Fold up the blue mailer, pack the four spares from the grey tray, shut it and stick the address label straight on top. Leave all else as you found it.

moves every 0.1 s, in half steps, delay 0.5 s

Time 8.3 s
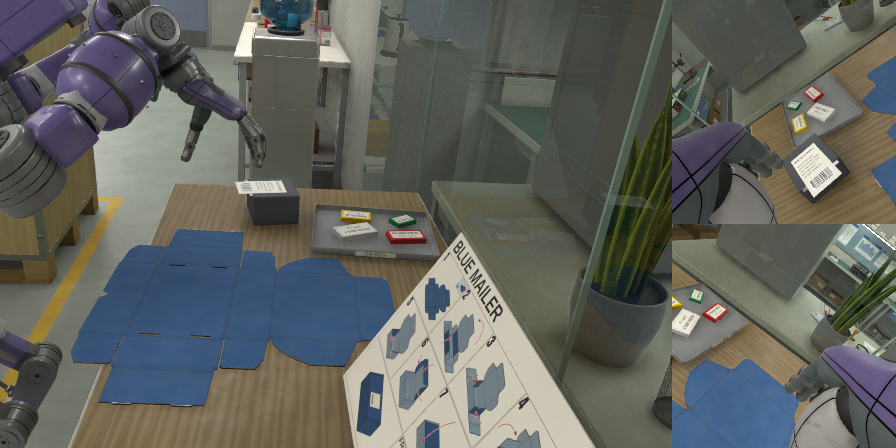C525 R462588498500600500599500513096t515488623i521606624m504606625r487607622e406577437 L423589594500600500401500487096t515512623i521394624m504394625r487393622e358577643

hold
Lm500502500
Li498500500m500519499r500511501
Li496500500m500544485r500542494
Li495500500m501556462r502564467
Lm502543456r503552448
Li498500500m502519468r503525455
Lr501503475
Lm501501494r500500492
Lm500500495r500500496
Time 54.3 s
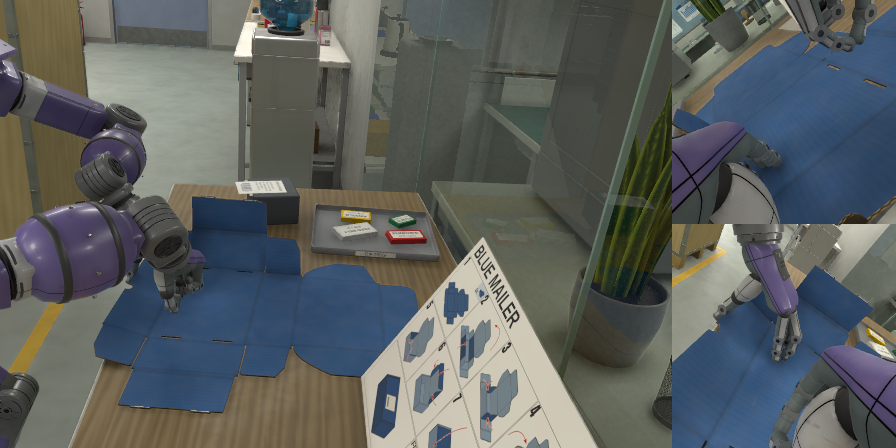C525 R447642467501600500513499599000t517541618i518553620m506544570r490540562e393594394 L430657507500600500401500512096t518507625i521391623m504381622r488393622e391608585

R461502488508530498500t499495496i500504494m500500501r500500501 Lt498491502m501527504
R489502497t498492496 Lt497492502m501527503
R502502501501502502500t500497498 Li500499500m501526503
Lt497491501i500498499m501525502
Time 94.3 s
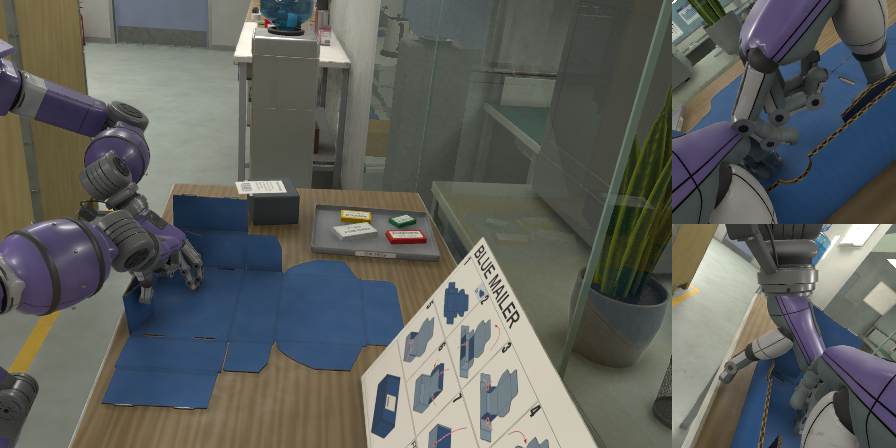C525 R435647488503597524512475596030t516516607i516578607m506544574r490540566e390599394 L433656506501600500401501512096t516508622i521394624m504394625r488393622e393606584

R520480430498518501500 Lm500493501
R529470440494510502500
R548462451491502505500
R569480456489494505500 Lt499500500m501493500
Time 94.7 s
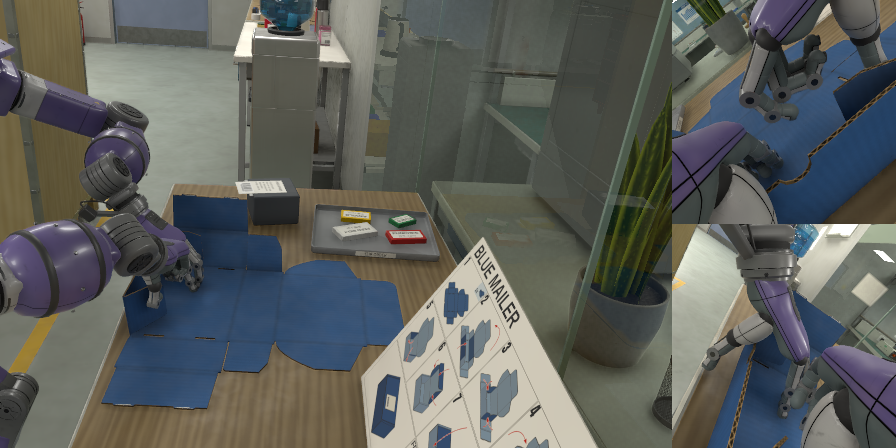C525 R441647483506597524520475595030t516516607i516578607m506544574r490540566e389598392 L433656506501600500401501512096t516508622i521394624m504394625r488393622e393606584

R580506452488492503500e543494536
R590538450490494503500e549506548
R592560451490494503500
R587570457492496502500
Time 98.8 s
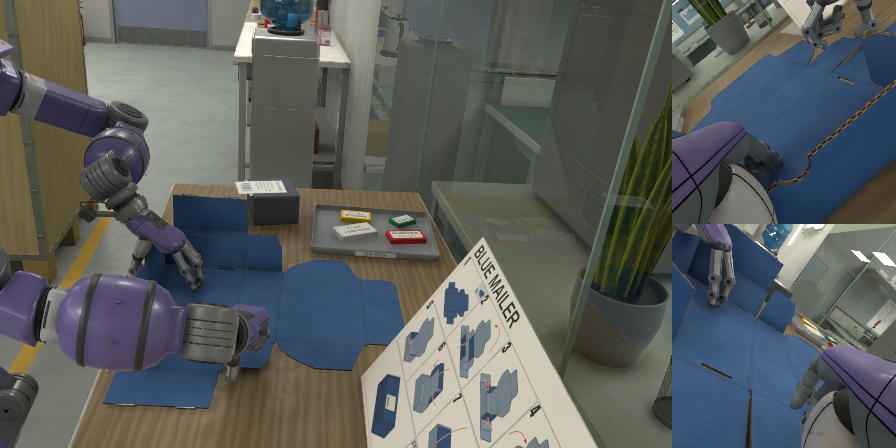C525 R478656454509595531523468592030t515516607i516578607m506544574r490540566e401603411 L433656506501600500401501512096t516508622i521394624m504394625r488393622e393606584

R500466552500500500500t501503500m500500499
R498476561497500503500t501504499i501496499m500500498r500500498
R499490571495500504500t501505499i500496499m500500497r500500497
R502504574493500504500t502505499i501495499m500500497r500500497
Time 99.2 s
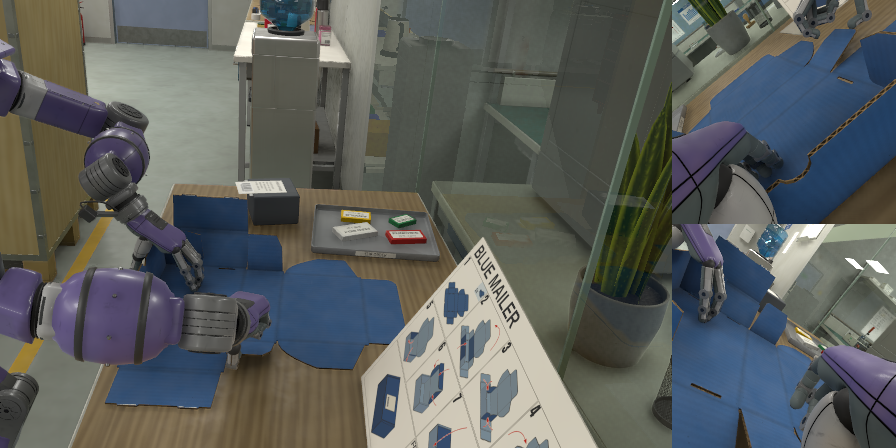C525 R478650455509594533523466591029t515517606i516578607m506544574r490540566e401602409 L433656506501600500401501512096t516508622i521394624m504393625r488393622e393607584

R507522571492502502500t501504501i500496500m500500497r500500497 Lm502496500
R516532564490504503500t501503501i500494499m500500497e520498540
R520536557492506502500t501503500i501495499m500500497r500501498e520498542
R519530551492508502500t501501500i500498500r500501498 Lm502497501
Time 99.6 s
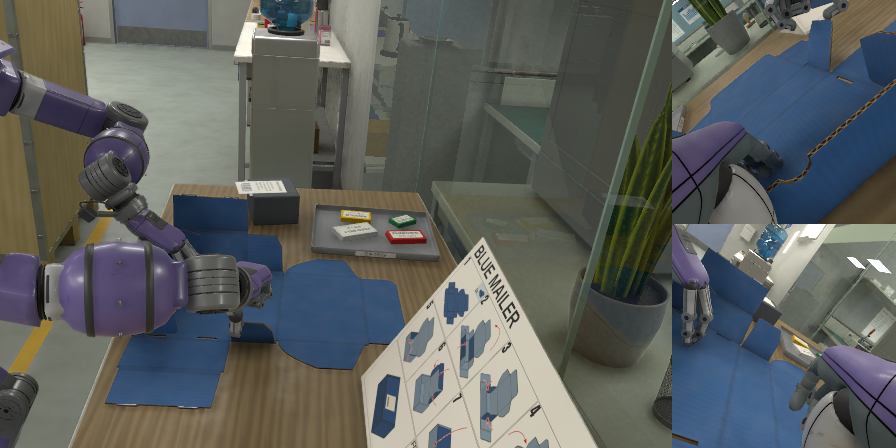C525 R477642464508595531523468592024t515520605i516575607m506544573r490540565e401599407 L433656506501600500401501512096t516508622i521394624m504392625r488393622e393607584

R518538543492508502500t501501500i500499501r500501499
R520538534494506502500t500501501m500500501
R519538522498506501500t500503500i500498500r500500501
R518532512t500504500i500497500
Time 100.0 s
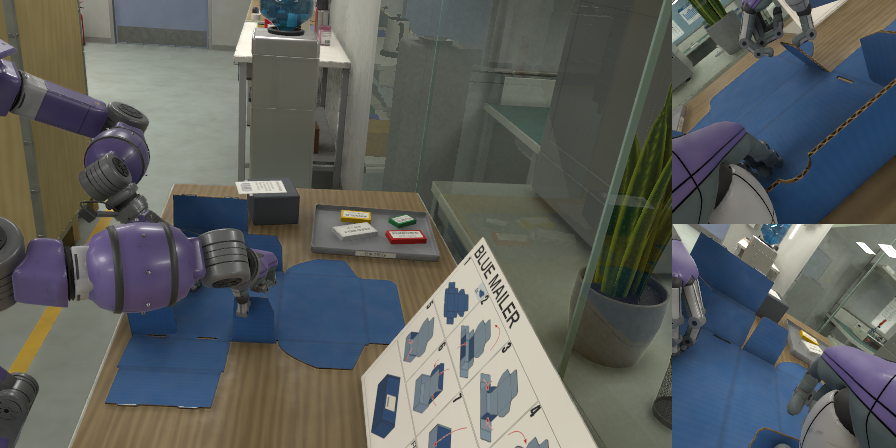C525 R479645479507597524526475593014t517527605i517568606m506544569r490540561e406597416 L433656506501600500401501512096t516508622i521394624m504393625r488393622e393607583

R512520505500498500500t500504499i500496499 Lm502497501
R504506501498490501500t500504499i500496499m500500499r500500499
R503484487496484501500t500496502i500501502m500500505r500499505
R501464473492482502500t500497502i500500502 Lm502498501
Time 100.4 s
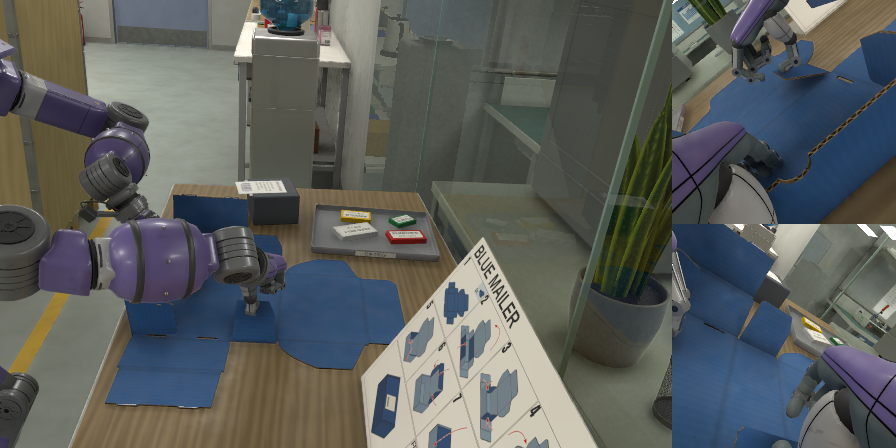C525 R482652486507598520530479593012t517528605i517568607m506544568r490541560e408599423 L433656506501600500401501512096t516508622i521394624m504393625r488393622e393607583

R502458456487482504500t500499501i500500501r500499504 Lm502498502
R501462444483482505500t500504499i500495498m500500499r500500499
R500472440481484505500t501507497i501493497m500500497r500500497
R501480444480484504500t501507498i501493498r500500497
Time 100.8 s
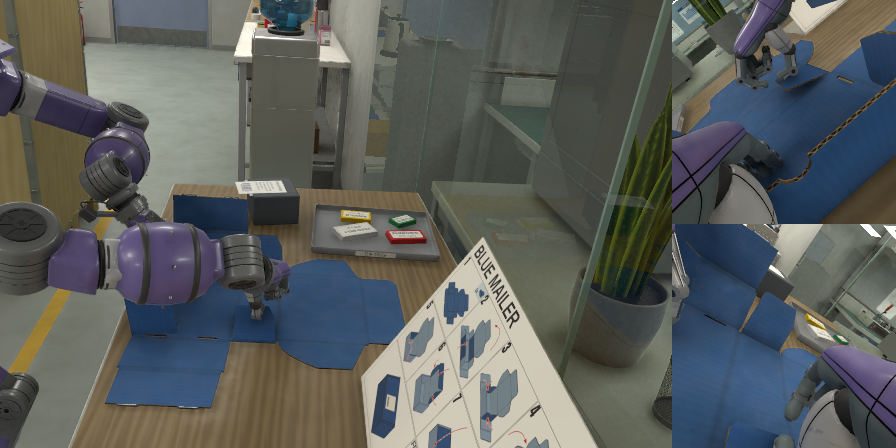C525 R483653486506598519525480595006t518532605i518564606m506544569r490541561e410599429 L433656506501600500401501512096t516508622i521394624m504393625r488393622e393607583

R502492462486488496500t501506498i501495498m500500497r500500497
R503500481493494490500t500505499i500496499m500500497r500500497
R501506489496496487500t499496503i499501503m500500504r500500504 Lm502498501
R502504493498496484500t499499503i500499503e486500458
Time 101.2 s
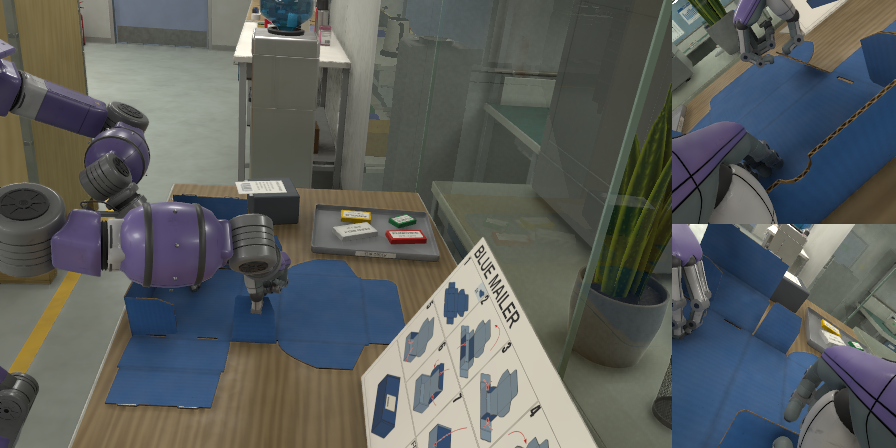C525 R482645475502600509514491599004t518533605i518561606m506544572r490540564e412592429 L433656506501600500401501512096t516508622i521394624m504393625r488393622e393607583

R500504494498496484500t500499501i500499501m500500504r500500504
R500504492498498486500t501509496i502492496m500500498r500501498
R500506492498496486500t500501500i500499500m500500501r500500501
R502506493498496486500t500498501r500500501
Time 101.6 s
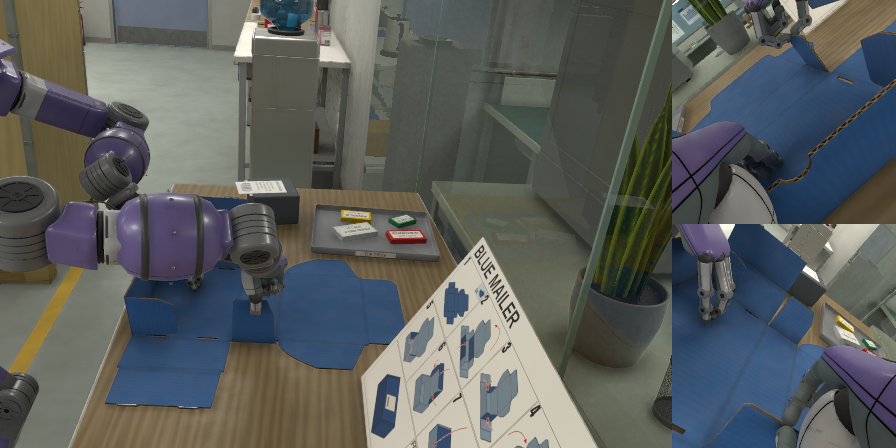C525 R482644470506600503508497600000t518539603i519556605m506544569r490540561e412590426 L433656506501600500401501512096t516508622i521394624m504393625r488393622e393607583

R502506491498496484500t500503499i500496499m500500501r500500501
R500506492498496486500t501510495i501491495m500500497r500500497
R496502495499498490500t502515492i503487492
R493498498500500492500m500500497r500500497
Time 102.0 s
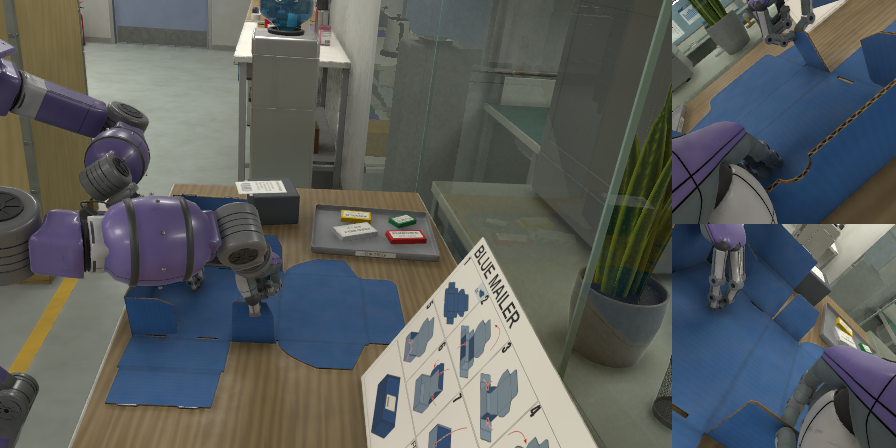C525 R482644468518598501505498600000t518539605i520554606m507543572r490540564e408591417 L433656506501600500401501512096t516508622i521394624m504393625r488393622e393607583

R485494498500500492500i503487492m500500497r500500497 Lm502499501
R475490499501500487500m500500497
R462488498501500483500m500500497r500500497
R454490498500500479500i503486491m500500497r500501497 Lt499499500
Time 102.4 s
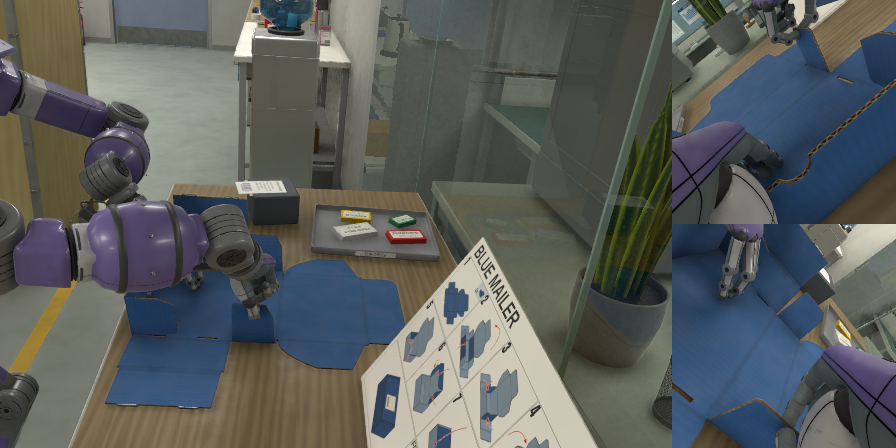C525 R482644466527596500502499600000t518539605i519554607m507543572r490540564e406592413 L433656506501600500401501512096t516508622i521394624m504393625r488393622e393607583

R444494499499500475500
R440500500501500473500m500500497r500501498e447492438
R437510499500500471500
R439518498501500468500t502515491i503485490m500501498r500501498 Lm501498502
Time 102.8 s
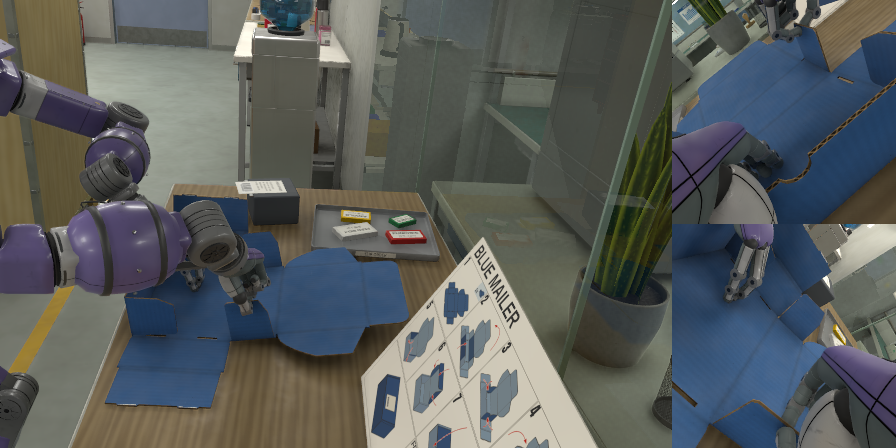C525 R479642466535594500502499600000t518540606i519554608m507543568r490540561e403592406 L433656506501600500401501512096t516508622i521394624m504394625r488393622e393607583

R444526499501500466500
R451532502501500466500 Lt501500500
R461534501499498467500 Lm500498502
R469532500500498469500m500501499r500501500
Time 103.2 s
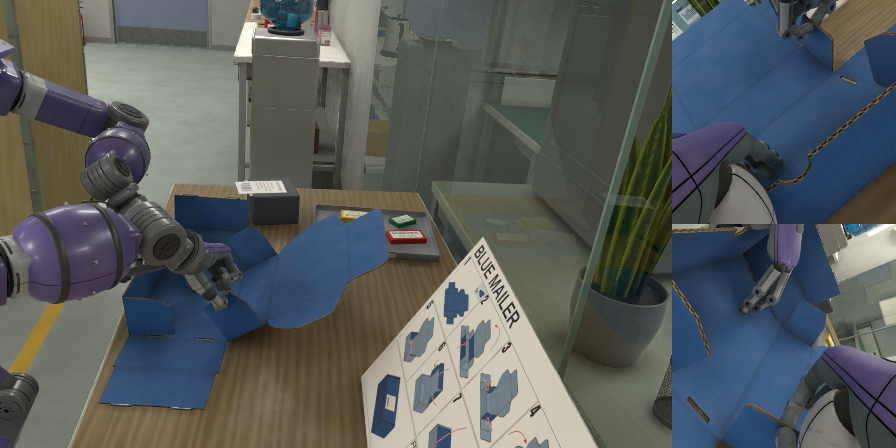C525 R468641466552585500502498600000t518540606i519554608m507543565r490541558e393591394 L433656506501600500401501512096t515508622i521394624m505394625r488393622e393606584

R479528500500500469500 Lm500497502
R485524500500500471500
R492518500501500473500
R498512499500500477500 Lm500497501
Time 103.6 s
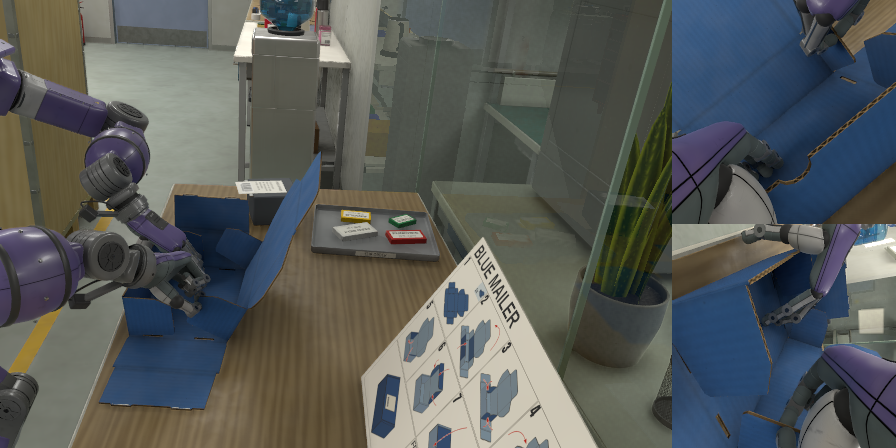C525 R458644466571570501502497600000t517540606i519554608m507544564r490542556e382595385 L433656506501600500401501512096t515508622i521394624m505394625r488393622e393606584

R501508498500502485500
hold
Lm499496501
hold
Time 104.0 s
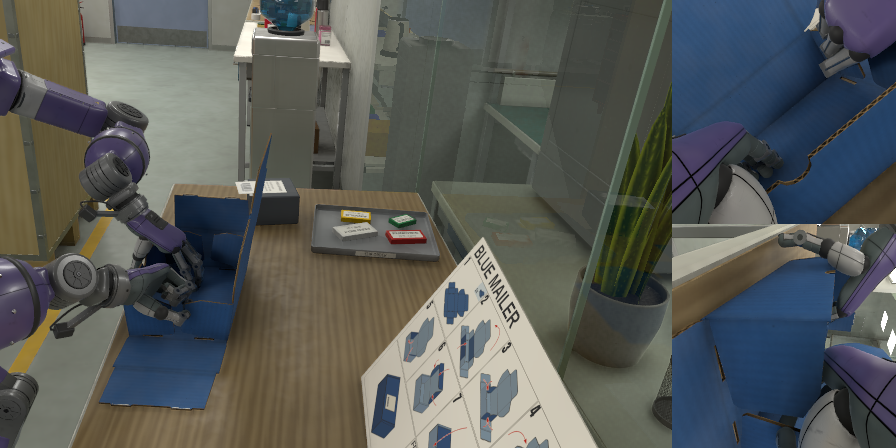C525 R455647466585553502500497600000t517540606i519554608m507545563r490543556e373605383 L433656506501600500401502512096t516508622i521394624m505394626r488393622e393606584

hold
hold
hold
Lm499496500
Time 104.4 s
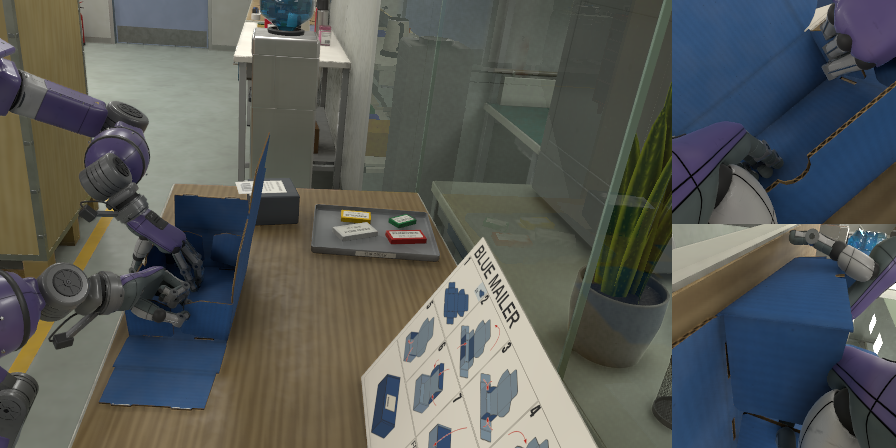C525 R455647466589546501500496600000t517540607i519553609m507545563r490543556e368611384 L433656506502600500401502512096t516508622i521394624m505394626r488393622e393606584

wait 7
Lt501501500m500496502
hold
Lt501500500
hold
hold
hold
hold
hold
hold
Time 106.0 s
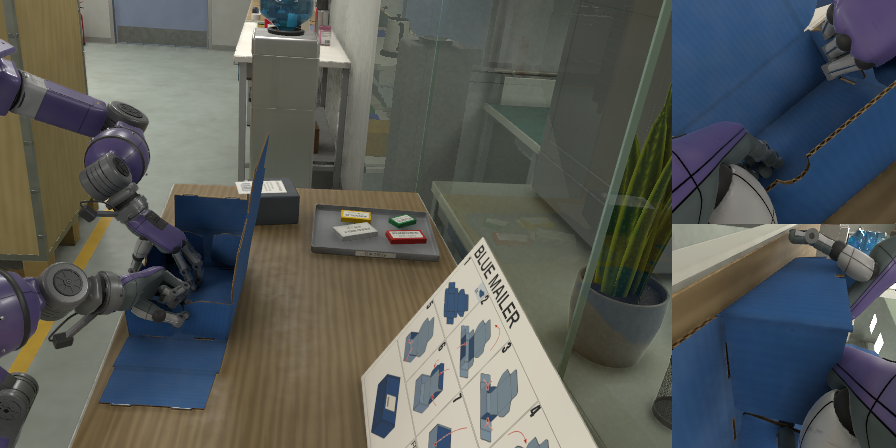C525 R455647466589546501500497600000t517540607i519554609m507545563r490543556e369610384 L433656506501600500401501512096t516508622i521394624m504394625r488393622e393606584

hold
hold
hold
hold
Lt499500500m499495500
hold
hold
Rt504515490i503485488
hold
hold
hold
Lm500496501
hold
hold
hold
Lm499496502
hold
hold
hold
L499526504501500512500t501500500
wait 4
Lt499503501m500495500
Lt499504501
hold
R498510501499500498500 Lt499501500
R494516500499502504500
R490518501500502506500
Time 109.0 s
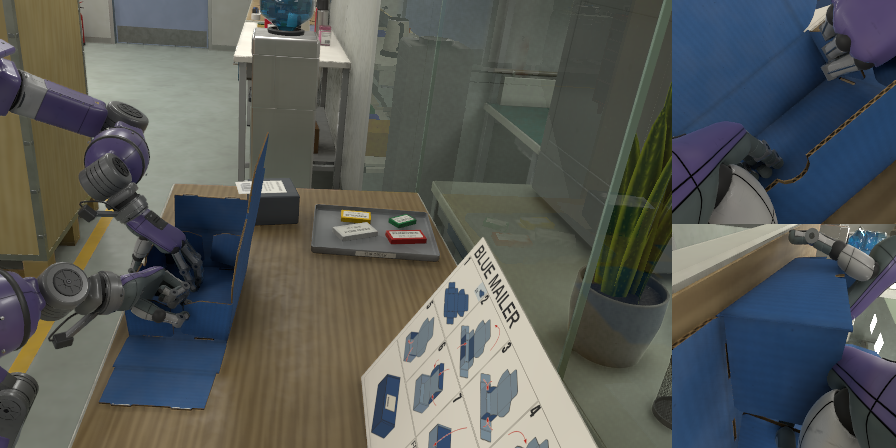C525 R455647466589546501500497600000t517540607i519553609m507545563r490543556e369610384 L433656506502600500401502513096t516508622i521394624m504394626r488393622e392606584

R492518500 Lm500497501
hold
hold
Lt500499500
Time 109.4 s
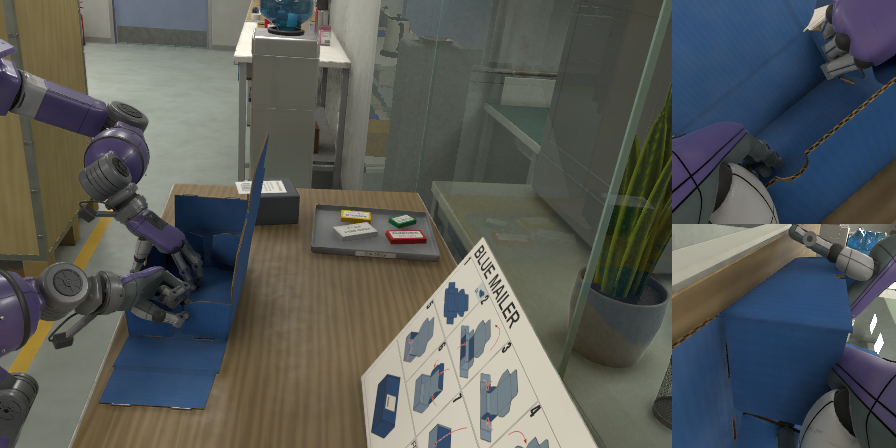C525 R455647466589546501500497600000t517540607i519553608m507545563r490543556e369610384 L433656506502600500401502513096t515513623i521394624m504393625r488393622e392606584

hold
R496514501499502490500 Lt500499500
R496514501498502486500 Lt500499500
R496514499499500488500t502515490i503486490
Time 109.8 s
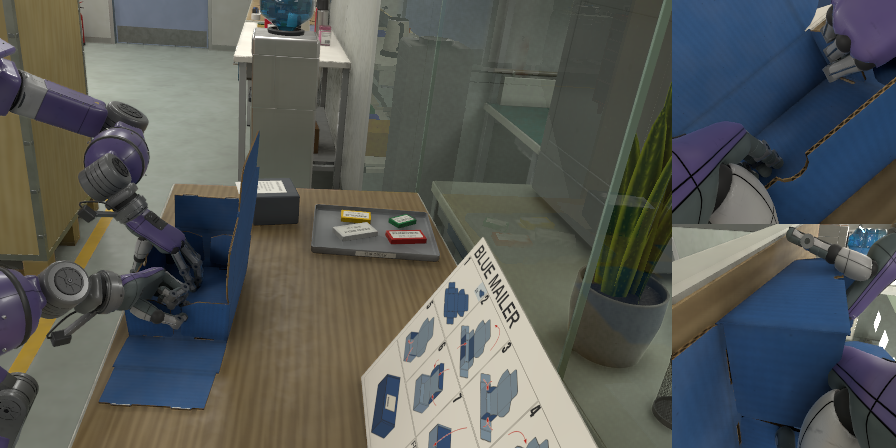C525 R454648466587550501501496600000t518540607i519553609m507545563r490543556e369609384 L433656506502600500401502513096t515513623i521394624m504393625r488393622e392606584

R494516500 Lm499497501
hold
Lt500499500
hold
Lt500498500
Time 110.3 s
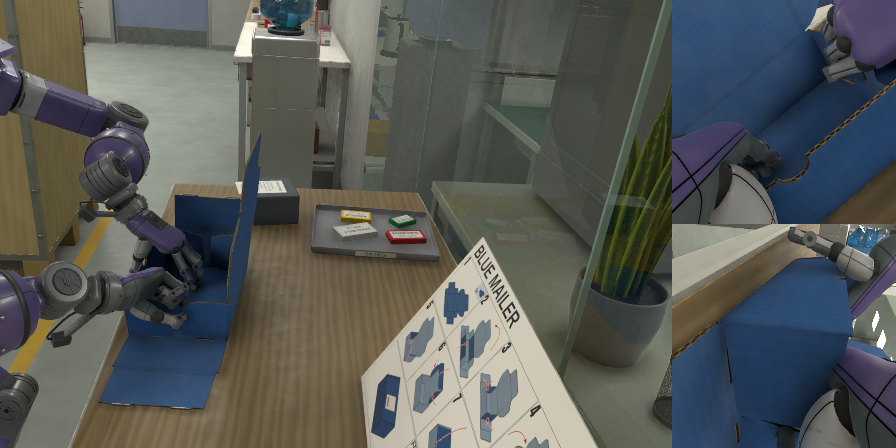C525 R454648466588548500501497600000t518540607i519553609m507545563r490543556e368611384 L433656506502600500401502512096t515512623i521394624m504393625r488393622e392606584

hold
Lt500498500
Lt500498500
hold
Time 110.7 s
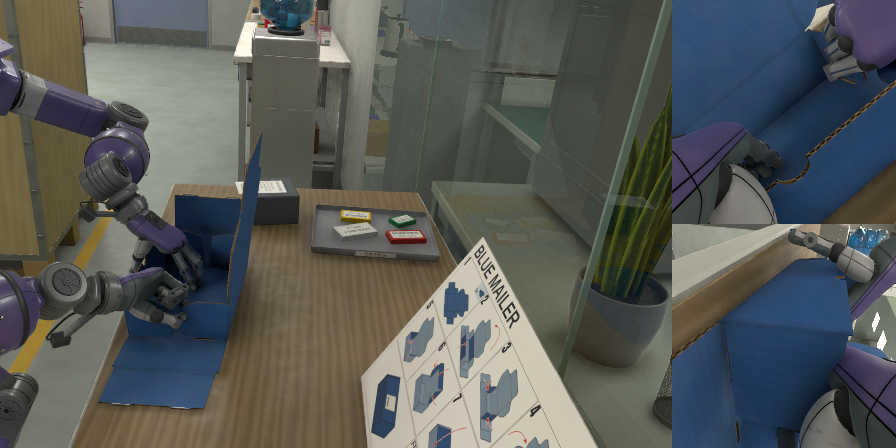C525 R454648466588548501501497600000t517540607i519554609m507545563r490543556e369610384 L433656506501600500401501513096t515510623i521394624m504394625r488393622e393606584

hold
hold
hold
Lm500497502
hold
hold
hold
hold
hold
Lm499496501
hold
hold
hold
hold
Lm499496500
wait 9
Lm500497501
Lm500497502
hold
hold
hold
hold
hold
hold
hold
Lm499496501
hold
hold
hold
hold
hold
hold
hold
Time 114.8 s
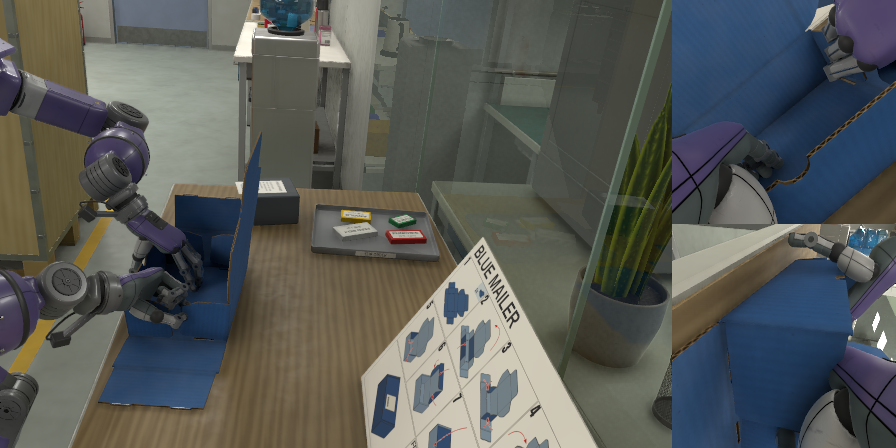C525 R454648466588548501501497600000t517540607i519554609m507545563r490543556e369610384 L433656506501600500401501513096t516508623i521394624m504393624r488393622e393606584

hold
hold
hold
hold
hold
hold
hold
Lm500496500
hold
hold
Lm499496501
hold
hold
hold
hold
Lm499496502
hold
hold
hold
Lt501500500m500496501
hold
hold
hold
hold
Lt499500500
hold
hold
hold
hold
hold
hold
Lm499496500
hold
hold
Lm499496501
hold
hold
hold
hold
hold
hold
Lm499496502
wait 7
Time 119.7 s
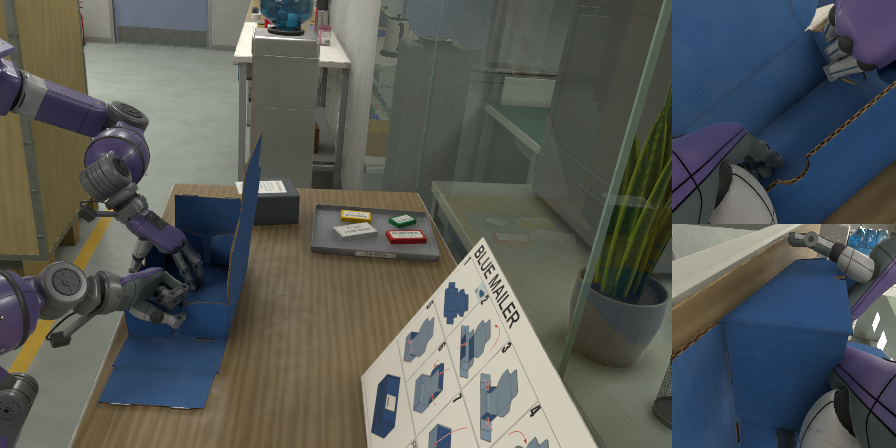C525 R454648466588548501501497600000t517540607i519554609m507545563r490543556e369610384 L433656506502600499401502513096t516508623i521394624m504394626r488393622e393606584

hold
hold
Lm500496500
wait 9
Lm499497501
L499518502m499497502
L497500503
L497472503
L495428505500502508500t499502501
L494396508499506502500t499489502i500509501m500507499r500504500e516446514
L496390524499510498500t500483502i500514502m501513499r500510500
L505402546498516492500t500486501i500515501m501514499r500512500
L512420571496526485500t500491499i500512500m500510499r500511500
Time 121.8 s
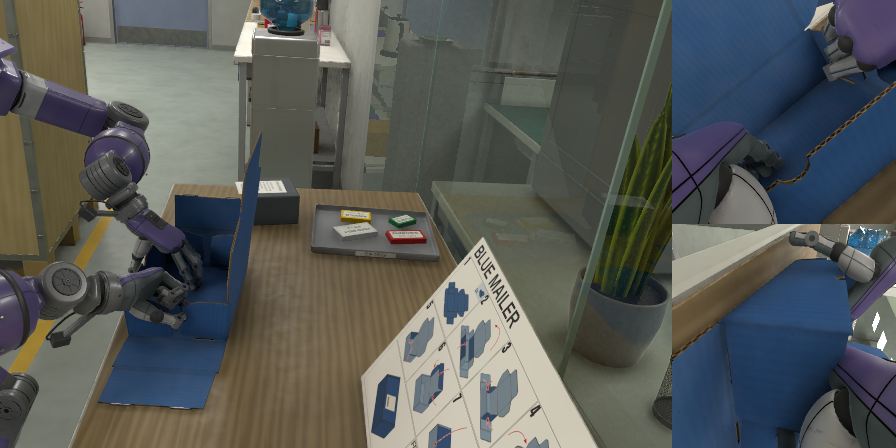C525 R454648466588548501501497600000t517540607i519554609m507545563r490543556e368610384 L432655506500600500401500513096t516508623i521394624m504392626r488393622e393606584

L520438592493534481500t500492500i500510500m500511500r500512500
L523458602493540481500t500492500i500511500m500512500r500512500
L527472604491546482500t500492500i500510500m500512500r500512500
L527486596491550484500t500498500i500504500m500511500r500506500
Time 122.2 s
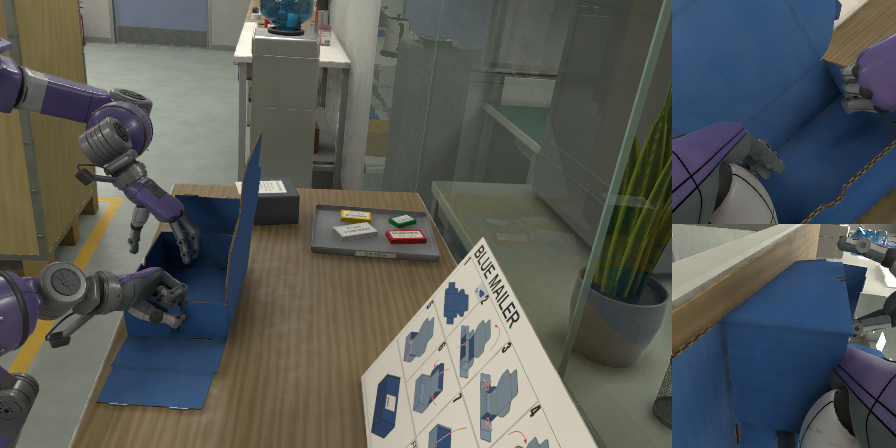C525 R454648466588548501501496600000t517540607i519554609m507545563r490543556e368610384 L432638508498600500401498516085t515500625i521402625m504397626r488398622e395597587

L529494589490552486500t500498500i500503500m500505500r500505500
L529500579491550490500t500502500m500500499r500504500
L529504573492548492500t500492499i500506499m500501499r500503500
L528508569492548494500t500500499i500501500m500501500
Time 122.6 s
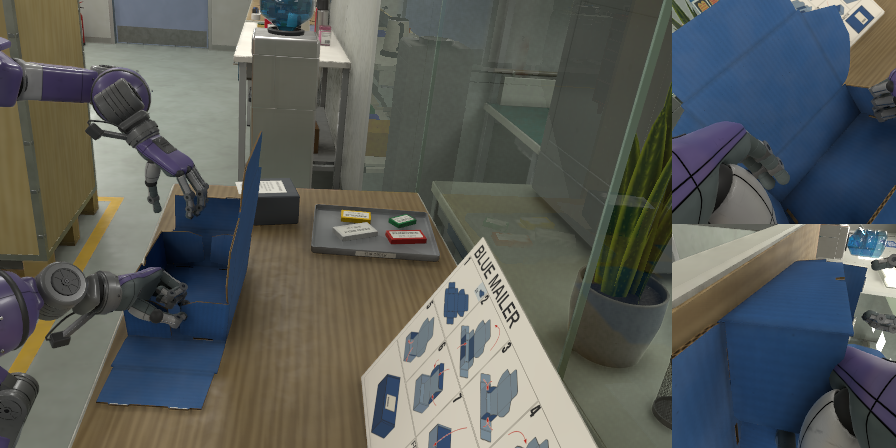C525 R454648466588547501501497600000t517540607i519554609m507545563r490543556e368610384 L435624525510599495408511537059t515488625i521417626m504412625r488413622e378588606

L528514571492552492500t500491499i500505499m500504500e520514490
L525528559487548489500t500502500i500498500m500502500e525524487
L517550537482534488500i500498500m500501500e520530488
L507562517483518490500
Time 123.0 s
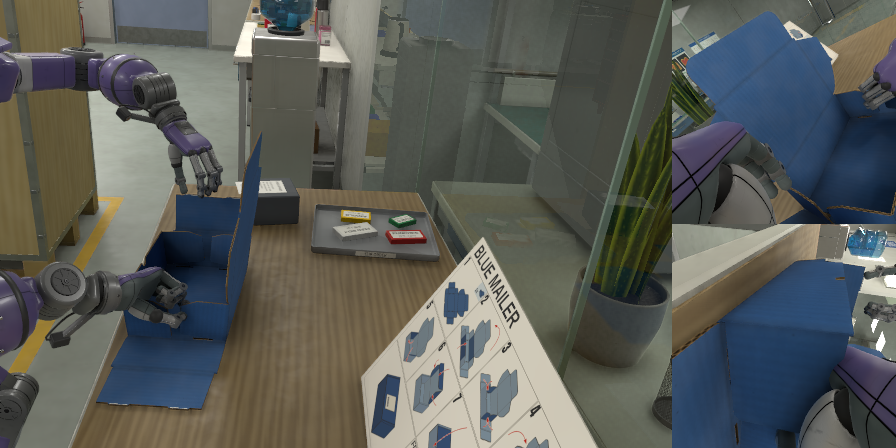C525 R454648466588547501501497600000t517540607i519554609m507545563r490543556e368611384 L441622543515598484428522566048t515485625i521423626m504421625r488421622e360582616

L504556505485508492500
L502536499492502494500
hold
L499504498
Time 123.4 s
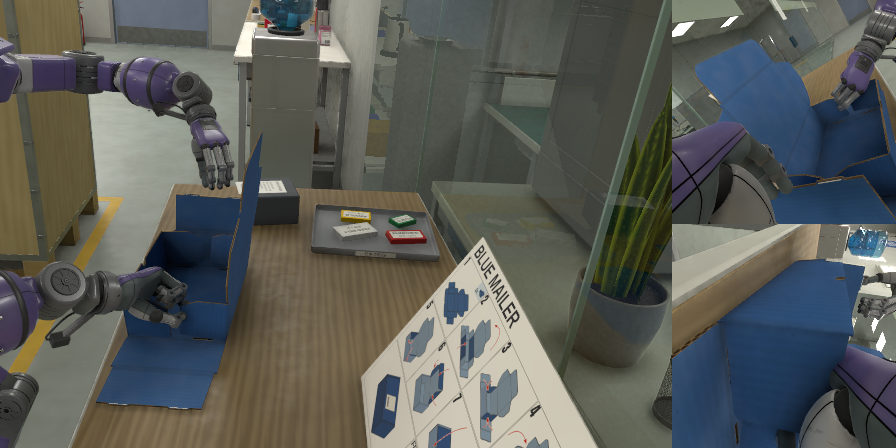C525 R454648466588547501501497600000t517540607i519554609m507545563r490543556e368610384 L446625557513595472455531584040t515480624i521427625m504423625r488422622e362585614

hold
hold
hold
hold
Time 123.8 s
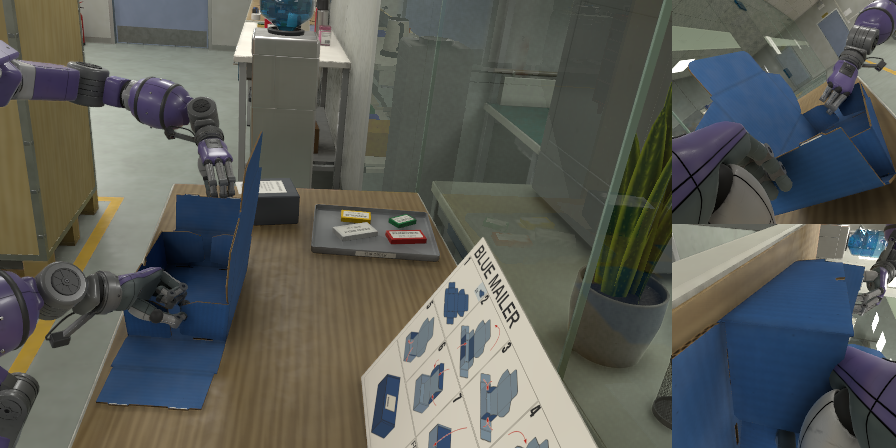C525 R454648466588548501501497600000t517540607i519554609m507545563r490543556e368611384 L448635559516591461465542584045t515483624i521424625m504423625r488422622e363591613

L498498499
hold
L499500498
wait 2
L504502499496502499500
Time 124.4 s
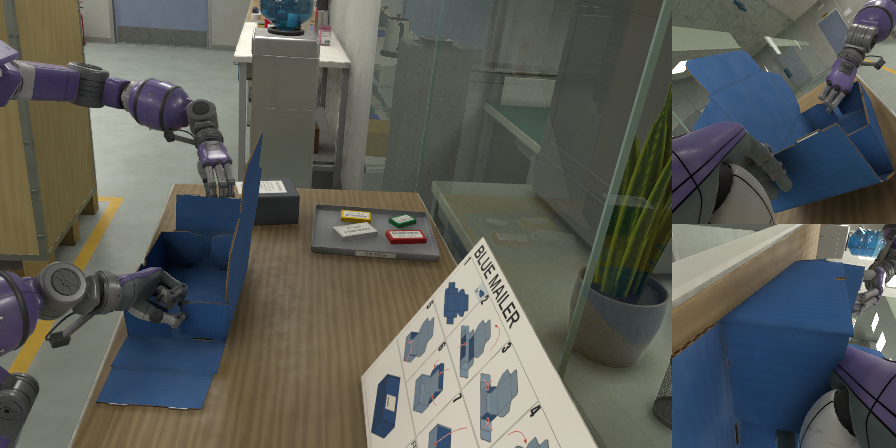C525 R454648466588548501501497600000t517540607i519554609m507545563r490543556e368611384 L447636559516591461465542584045t515483624i521424625m504423625r488422622e363591613

L508504492493506498500
L508508471489508497500
L506510446488510495500
L503512431486512496500
L503508429484514494500
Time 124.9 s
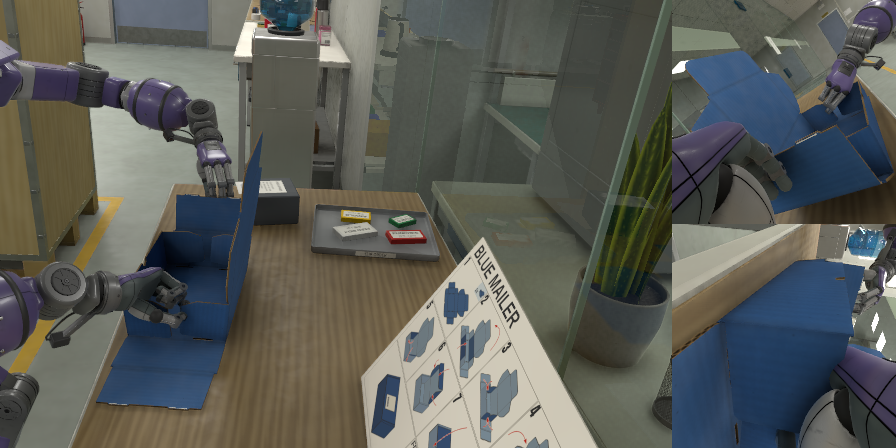C525 R454648466588547501501497600000t517540607i519554609m507545563r490543556e368611384 L447636558516591461465542584045t515483624i521424625m504423625r488422622e363591613

L503508431482518495500
L504504434480520495500
L507502436481520493500
L507500444483520490500i500499500e533544453
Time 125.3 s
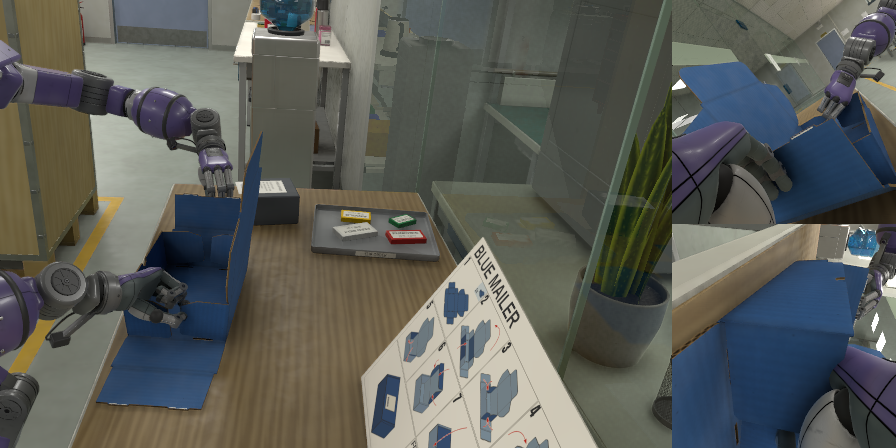C525 R454648466588547501501497600000t517540607i519554609m507545563r490543556e368611384 L449637549516586452472551582045t515483624i521424625m504423625r488422622e367596610

L509500450485520490500e530544452
L508504460491518490500t500498500i500502500m500502500r500502500e528530459
L504506472513518486500t500495500i500503500m500501500
L502504485534516480500t501487498i500507499m500503499r500504500
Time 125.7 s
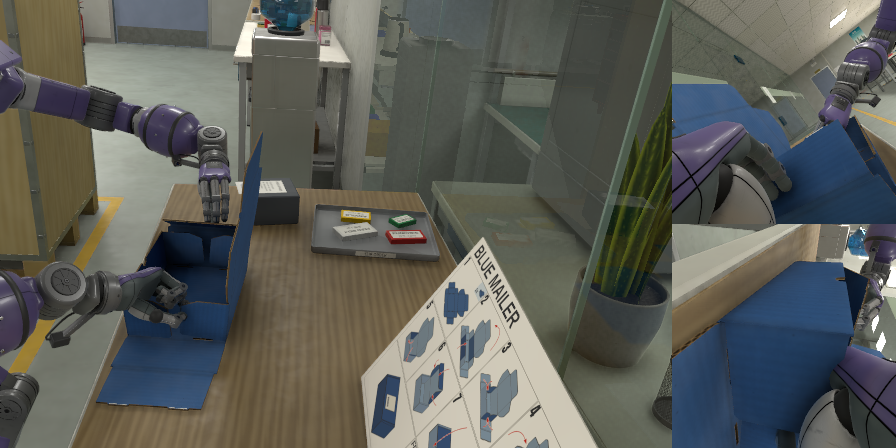C525 R454648466588547501501497600000t517540607i519554609m507545563r490543556e368611384 L449638537512579440483561577045t515483624i521424625m504423625r488422622e372602605

L497506490543508477500t501482496i500510498m500504499r500505500
L496510493543498475500t500490498i500507499m500502500
L494512493540492474500t499499500i500504500m500501501r500505500
L494512493534492474500t499501501i500504500m500501501r500504500
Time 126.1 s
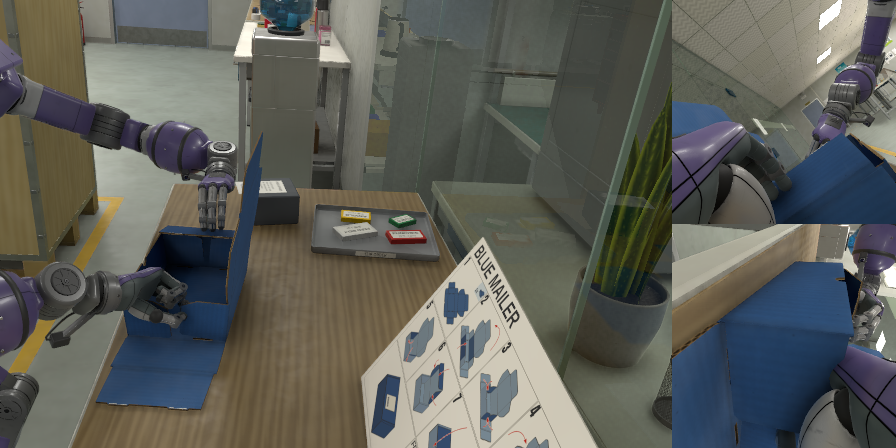C525 R454648466588547501501497600000t517540607i519554609m507545563r490543556e368611384 L451637527509573432498568573044t515483624i521424625m504424625r488423622e379610596

L497510497520494484500t500501501m500502500
L499506498509498493500t500498500i500502500m500502500r500502500
Lt501497500i500502500m500502500r500502500
L502504499500500500500t500497500m500502500r500502500
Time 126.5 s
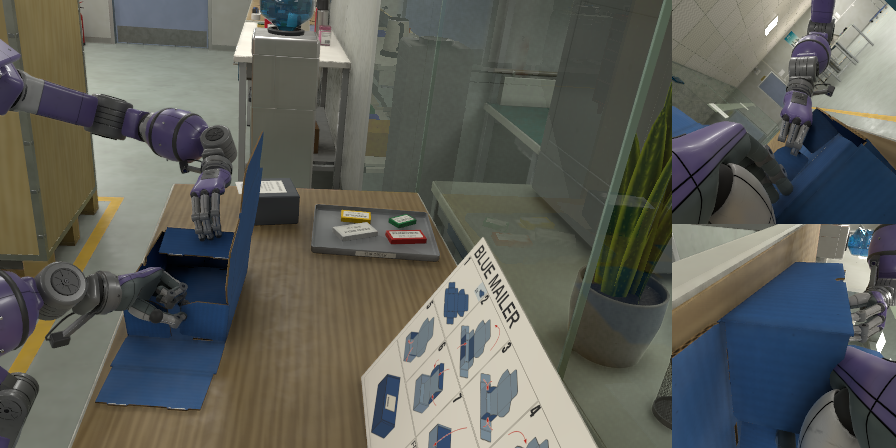C525 R454648466588547501501497600000t517540607i519554609m507545563r490543556e368611384 L450640526520588456510543590029t516472623i521429624m504427624r488428622e381605597

L502504499500498500500t500497500m500502500r500502500
L499510498509496489500i500503500m500502500r500502500
L497518497521492479500t500497499m500502500r500502500
L496524495526488474500t500497499i500503500
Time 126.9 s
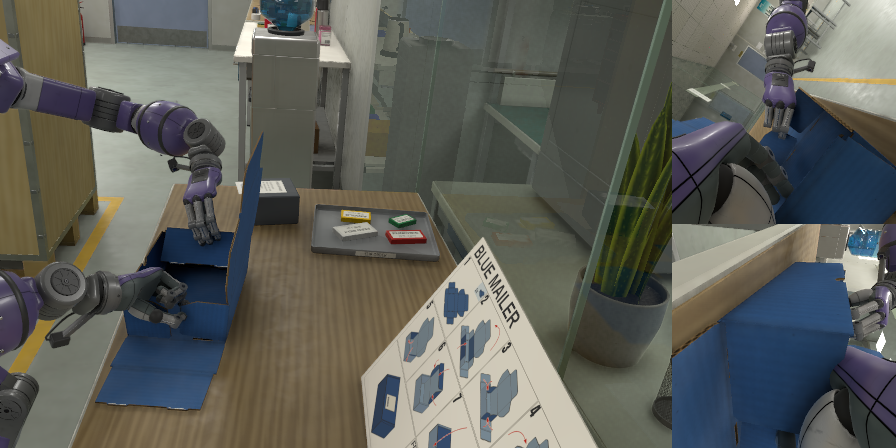C525 R454648466588547501501497600000t517540607i519554609m507545563r490543556e368611384 L450641526531590469511529595028t515473623i521431624m504429625r488432622e379602601

L496528495524488475500t501497499r500502500e491484513
L496530493521488479500t501496500i500502500m500501500
L498532492523488485500t501497500
L497532490520488490500t500499500i500501500r500499500
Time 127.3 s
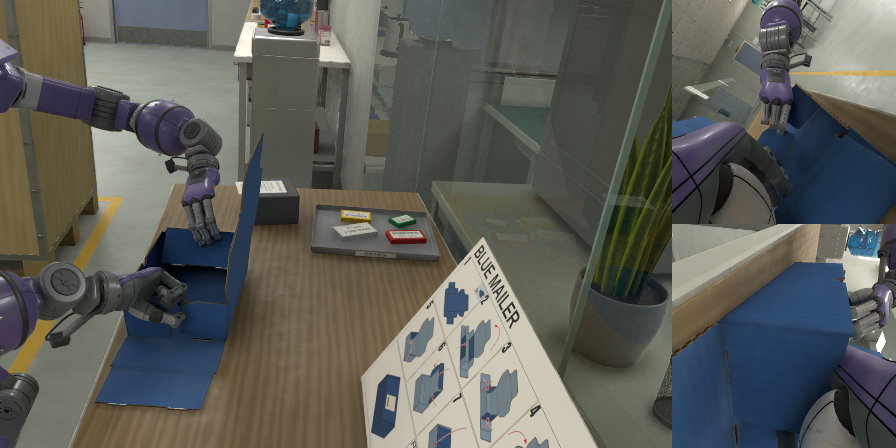C525 R454648466588547501501497600000t517540607i519554609m507545563r490543556e368610384 L450641526536589473511525596024t515471624i521433624m504431625r488435622e378601601

L498536492519488495500t500500499i501500500m500499500
L498538494516490498500t501500499i500499500m500498500r500498500
L501534496513490501500t503501501i501497501m500502501r500503500
L499524502507496502500t503502501i500497501m500504500r500505500
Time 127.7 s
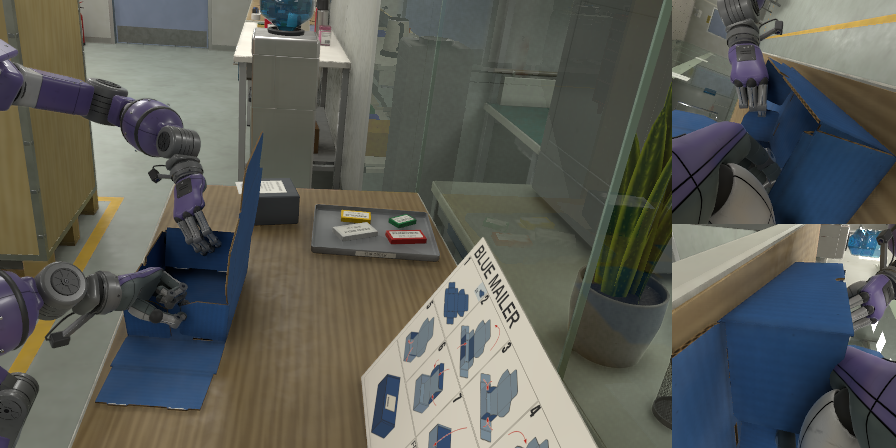C525 R454648466588547501501497600000t517540607i519554609m507545563r490543556e368610384 L450645525552585492505507600022t514471623i521434624m504432625r488437622e376598604

L496514509499502502500
L497512511492506502500t501499500m500501499
L497510513486508502500t501486497i500508498m500504498r500498500
L500508515480512504500t503473492i500515496m500508497
